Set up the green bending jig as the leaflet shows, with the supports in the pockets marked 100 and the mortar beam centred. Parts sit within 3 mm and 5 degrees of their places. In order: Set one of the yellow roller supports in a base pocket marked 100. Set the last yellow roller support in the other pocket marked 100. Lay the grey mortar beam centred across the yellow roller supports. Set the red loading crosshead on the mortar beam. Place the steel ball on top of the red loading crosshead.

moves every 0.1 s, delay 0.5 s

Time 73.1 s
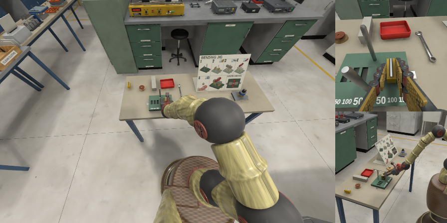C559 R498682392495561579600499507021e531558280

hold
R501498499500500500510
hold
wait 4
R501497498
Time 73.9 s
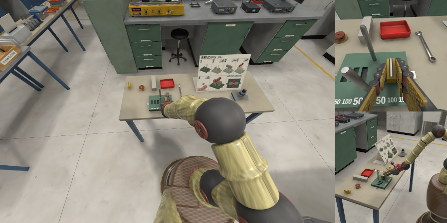C559 R498682392495562579600499507021e531557280

R501491497
R501483495
R501471491
R501461488
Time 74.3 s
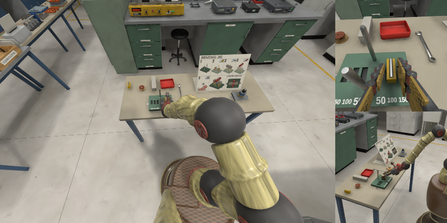C559 R498682392495562579600499507031e531557280

R501454487
R501454486
R499454487
R497455489
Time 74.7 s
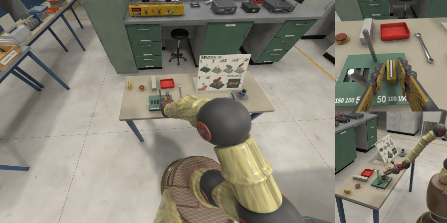C559 R498676390495562579600499507031e532553276

R492455492
R485458496501500500518
R473466505
R463478513501499500500
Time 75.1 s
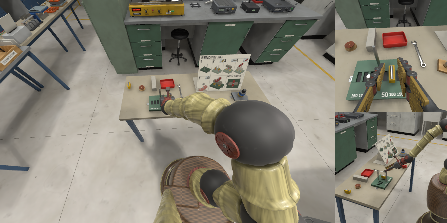C559 R498658385495561579600499507031e537542266

R457493521501499500500
R455504525502499500500
R455511527502499501500
R455514527502498501500
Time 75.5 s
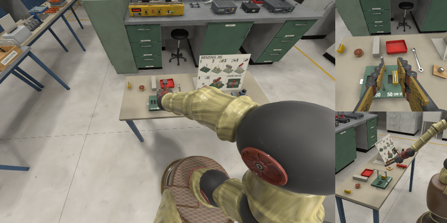C558 R491642384495561579600499507032e538533261

R456516527502498501500
R457516528
R456516528502498501500
R456516528503498501500
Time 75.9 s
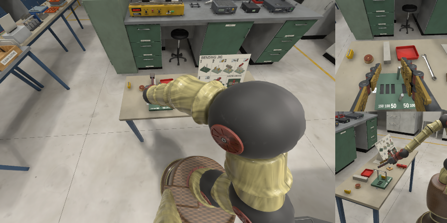C559 R473643393494560580600499508049e527537273

R456516527
R456515527502499501500
R456515528502498501500
R457516528502498501500
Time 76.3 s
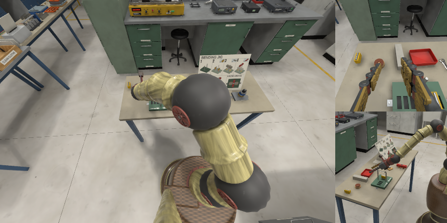C559 R455650405493559581600499510049e514546286

R456516528502498501500
R457515527503498501500
R460514526
R466513522
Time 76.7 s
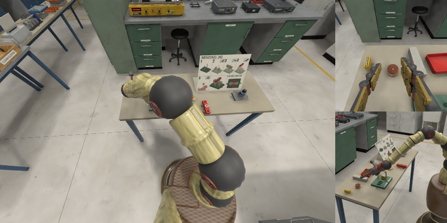C559 R436658417492557582599499511049e501558297

R476511516
R487511510502499501500
R496509506
R500508504501499501500
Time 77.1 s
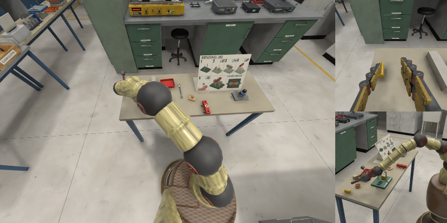C559 R419665428490555583599499512049e489572306

R501504502
hold
hold
hold
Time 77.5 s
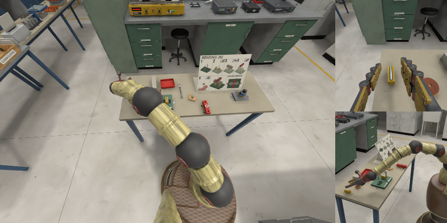C559 R411671433490554583599499513049e484582310

hold
R501503499
R501508501
R500515502
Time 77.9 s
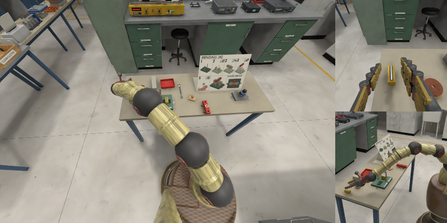C559 R411673434489554583599500513049e484583311

R500518504500499501484
R501519504
R501515504
R500509503
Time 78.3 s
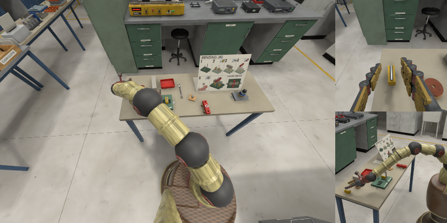C559 R411675435489554583599500513049e483584312

R501507501
R501502500
hold
hold
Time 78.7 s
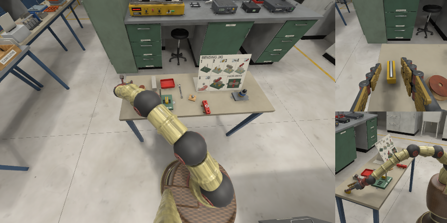C559 R411682437488554583599500514049e482590314

R501498498500500500476
hold
R501498499
hold
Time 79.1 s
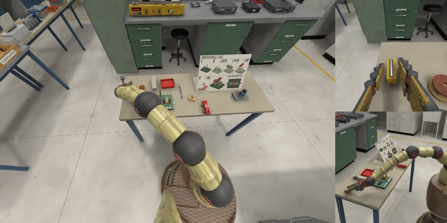C559 R411685437488554583599501514033e482592315

hold
hold
hold
hold
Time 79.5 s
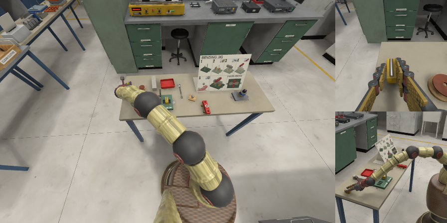C559 R411685437488554583599500514021e482592315

R502491498
R504483497
R510472492
R518468485501501500500
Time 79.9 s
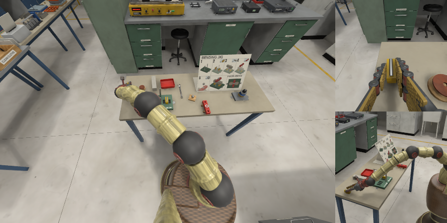C559 R411685437488554583599500514021e482592315

R530475476
R539486470500502500500
R544494467
R544495466500502500500
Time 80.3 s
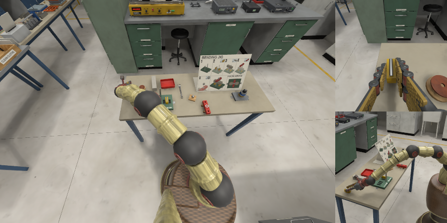C559 R412680436488554583599500514021e484587313

R544496465500502499500
R545496465500502499500
R545496466500502500500
R545496466500503500500
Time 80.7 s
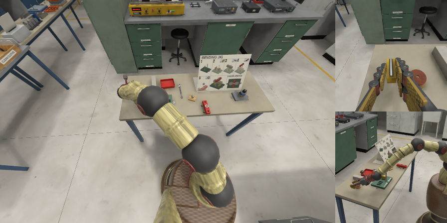C559 R426674425489554583599501513021e492574306

R545496466
R544496466500502499500
R544496466500502500500
R541496468500502500500
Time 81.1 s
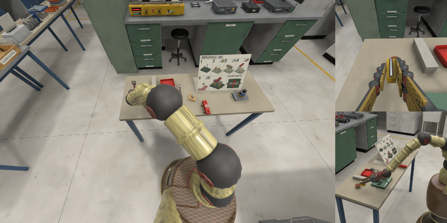C559 R444673411490554584599501511021e502564297

R535497473
R527498479500502499500
R517503487
R508507494
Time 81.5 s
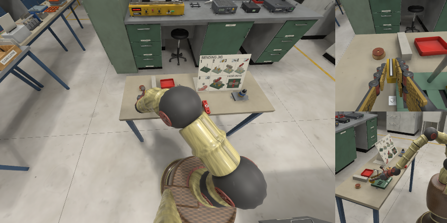C559 R461673398492554584600501509021e512557287

R503510498500500500500
R502508499
R501503499
hold
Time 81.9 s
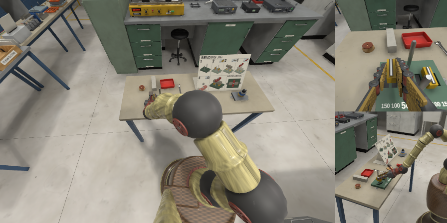C559 R472673390494554584600500507021e518554282

hold
hold
R501498499
R501500499
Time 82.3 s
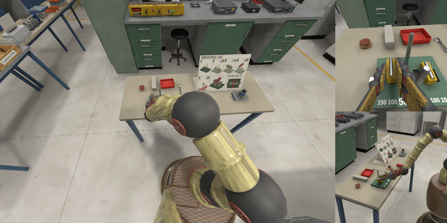C559 R473677389494554584600500507021e517556283

R501501499500500500500
R501501499
R501501499
R501502499
R501502499
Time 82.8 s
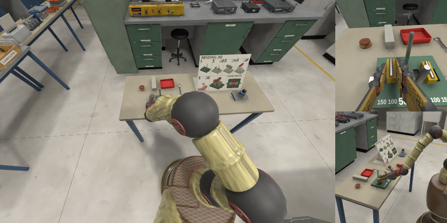C559 R473678389494554584600500507021e517556283

R500501499
R500501499
R501502499
R501502499
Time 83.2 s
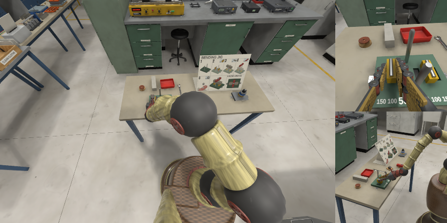C559 R473680389494555584600500507021e516557284

R501502499
R501501498
R501500498
hold
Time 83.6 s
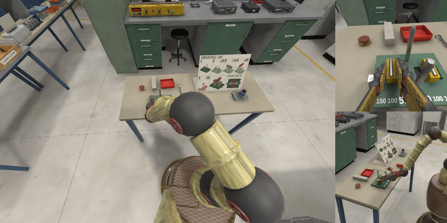C559 R473681389494555584600500507021e516558285

hold
R501499499500500500510
hold
hold
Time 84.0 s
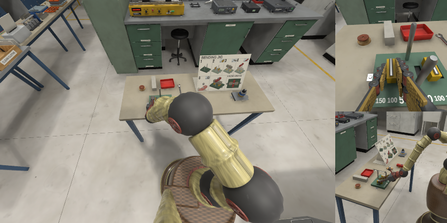C559 R473683389494554584600500507021e515559285

hold
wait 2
R501494498
R501487496
R501476492
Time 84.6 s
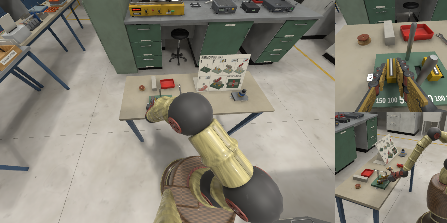C559 R473683389494554584600500507029e515559286

R502465489
R502456488
R502453487
R501453488
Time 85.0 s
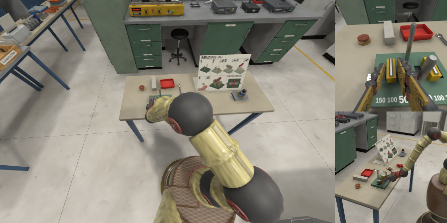C559 R473681389494554584600500507031e516558284

R500453491
R500454498499500500500
R500454507497500500500
R499461520496500500538
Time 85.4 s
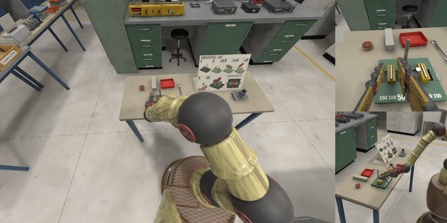C559 R473665384494554584600500507031e522548276

R497472535495499499500
R497488546494499499500
R496502552493499500500
R497515550493499500500
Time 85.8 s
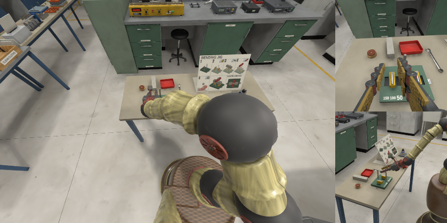C558 R473647384494556583600501507031e529538268

R497523547493498499500
R498530542494498499500
R498535539494498500500
R498538536494499500500
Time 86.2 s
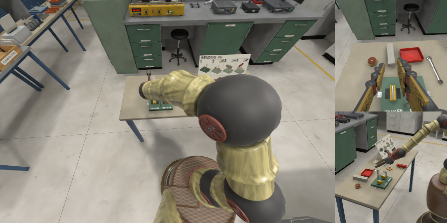C559 R472641401494563577600500508035e525537278

R498537534494499500500
R499534528496499499500
R499528521497499500500
R499521512
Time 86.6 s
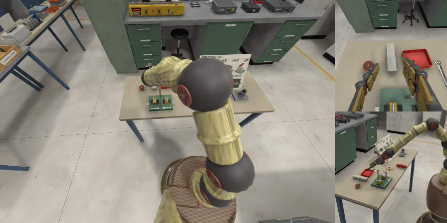C559 R470654419493571570599500511068e519544297

R500515506
R501509501
R501503500
hold
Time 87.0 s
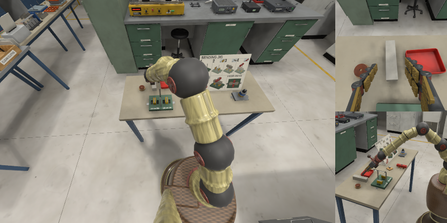C559 R469669431492576564599500512069e515554311

hold
R501498498
hold
hold
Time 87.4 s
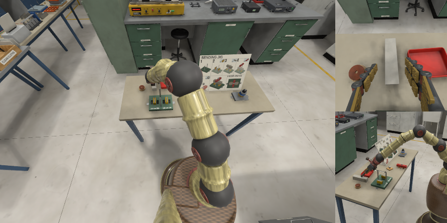C559 R469674434492576564599501512069e514558314

R500498498
hold
R501498498
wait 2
R501503500
R500509502500499499500
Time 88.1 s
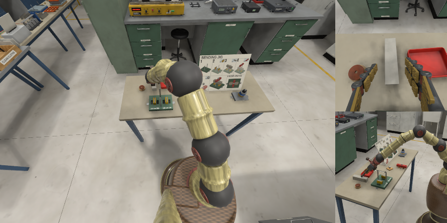C559 R469674434492576564599501512069e513558314

R500516504
R500520506500500500482
R501521505500500500500
R501517504
R500511503
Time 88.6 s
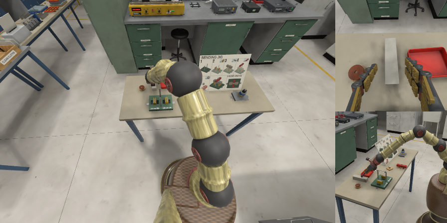C559 R469676434492576564599500512069e513559315

R501508501
R501503500
hold
hold
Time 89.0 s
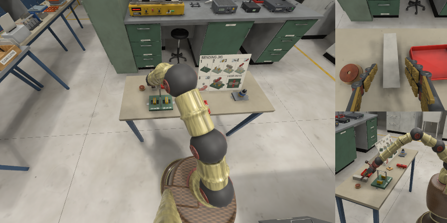C559 R469684437492577564599500513068e512565319

R500498498500500500476
hold
hold
hold
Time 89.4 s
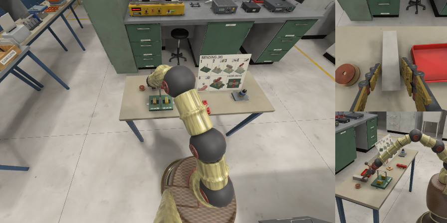C559 R469687438492577564599500513051e511567320

hold
hold
hold
hold
hold
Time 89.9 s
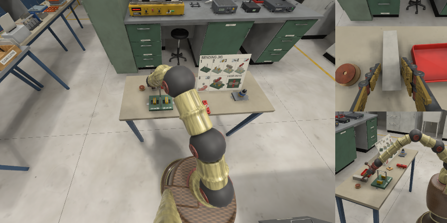C559 R469687437492577564599500513050e511567321

hold
hold
hold
R501490499
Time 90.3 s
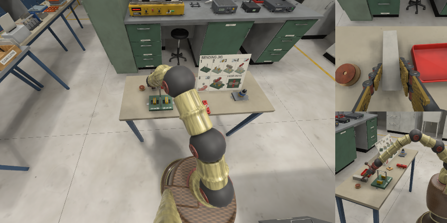C559 R469687437492577564599500513039e511567321

R501481499
R501465499
R502452497502500501500
R504446493504501501500
R508447487506502501500
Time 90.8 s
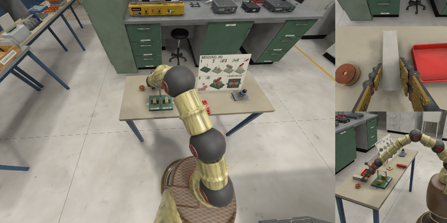C559 R469687437492577564599500513039e511567320

R514451479509504501500
R519452471511505501500
R522455466511502501500
R522458465510498501500e521477462
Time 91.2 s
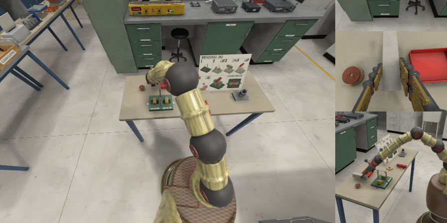C559 R469674436492577564599500513039e514557314

R520466469507491501500
R517473473504484501500
R514479478501481500500
R512483481500480499500
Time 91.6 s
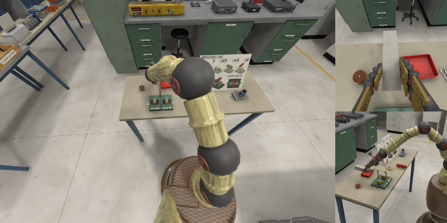C559 R475655427495568573600500507039e521546298

R509485484499481499500
R509487485499481499500
R508487487499480499500
R507488488499480499500
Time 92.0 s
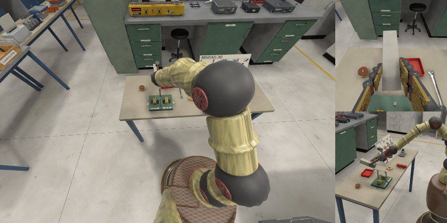C559 R482643415481562576597500524039e533540283

R506489489499481499500
R506489490499481499500
R506489490499480498500
R506490490499480498500
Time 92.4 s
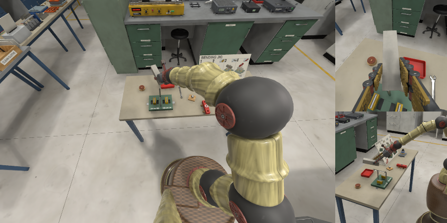C559 R485638409462564567587500550039e540542276

R506490490500481498500
R506491490500481498500
R506490490500480498500
R506492490499480498500
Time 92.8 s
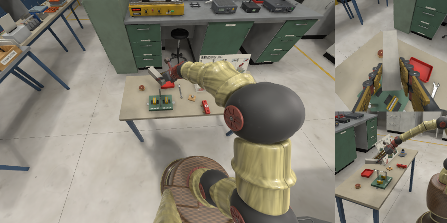C559 R488635404447567551569500572039e543542277

R505495490500480498500
R506497491500480498500
R506502490500480498500
R506507490500481499500
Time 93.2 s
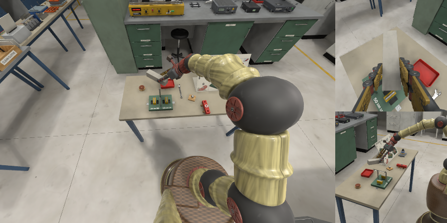C559 R490633400438571533546498589039e545543282

R505519490501482499500
R505530492501485499500
R503539494500490499500
R502543497
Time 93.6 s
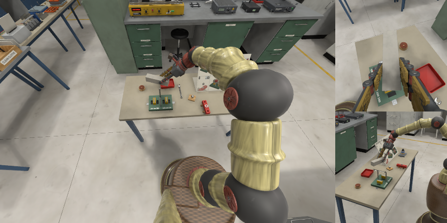C559 R492633396435575513519498598039e546545289

R501544498
R501543498
R501536498
R501527499
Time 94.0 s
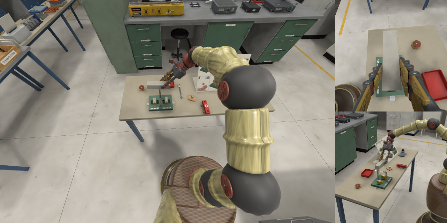C559 R494643393436577498495498600039e545550298

R501517499501500501500
R502511498
R502504498
Re500510504
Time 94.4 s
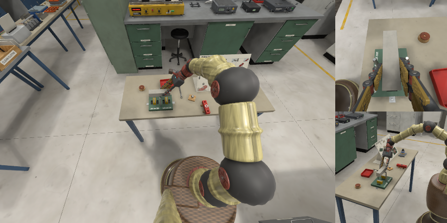C559 R494662392437577497493498600039e545557304

hold
hold
hold
hold
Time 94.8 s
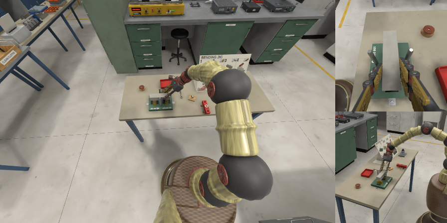C559 R494671392436577497493498600039e545560306

R501497500
hold
hold
R501496499500500502500
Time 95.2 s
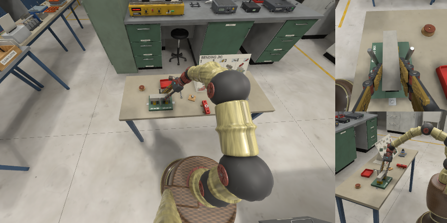C559 R494671392436577497493498600039e545560306

hold
hold
R501498499
R501499499499500500500
R502500499
